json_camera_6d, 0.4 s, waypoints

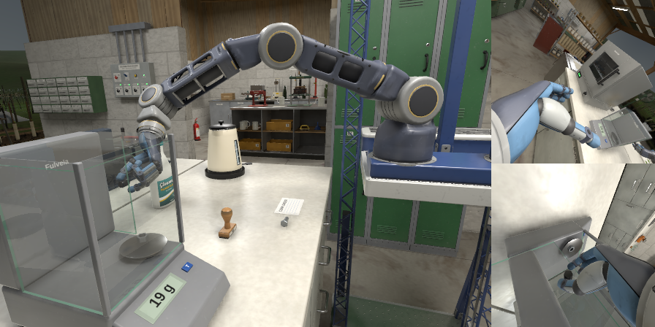R -256 41 626, -64 65 -42, 77 59 -26, 13, tips 13 22 105, 13 57 106, 5 37 62, -8 34 55. L 455 -56 281, -95 0 32, 27 -53 80, 81, tips 13 10 103, 18 -89 104, 3 -89 105, -11 -90 102. Camera 396, -3 -96 -27
{"right": {"position": [-0.256, 0.041, 0.626], "rotation": [-0.079, 0.484, 0.872, 0.766, 0.589, -0.257], "gripper": 0.013, "thumb": [0.013, 0.022, 0.105], "index": [0.013, 0.057, 0.106], "middle": [0.005, 0.037, 0.062], "ring": [-0.008, 0.034, 0.055]}, "left": {"position": [0.455, -0.056, 0.281], "rotation": [-0.168, -0.850, -0.500, 0.274, -0.527, 0.804], "gripper": 0.081, "thumb": [0.013, 0.010, 0.103], "index": [0.018, -0.089, 0.104], "middle": [0.003, -0.089, 0.105], "ring": [-0.011, -0.090, 0.102]}}

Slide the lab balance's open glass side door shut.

{"right": {"position": [-0.256, 0.042, 0.625], "rotation": [-0.077, 0.484, 0.871, 0.767, 0.588, -0.259], "gripper": 0.000, "thumb": [0.013, 0.034, 0.102], "index": [0.014, 0.043, 0.102], "middle": [0.005, 0.037, 0.060], "ring": [-0.008, 0.034, 0.053]}, "left": {"position": [0.455, -0.057, 0.281], "rotation": [-0.168, -0.850, -0.499, 0.274, -0.526, 0.805], "gripper": 0.081, "thumb": [0.013, 0.010, 0.103], "index": [0.018, -0.089, 0.104], "middle": [0.003, -0.089, 0.105], "ring": [-0.011, -0.090, 0.102]}}
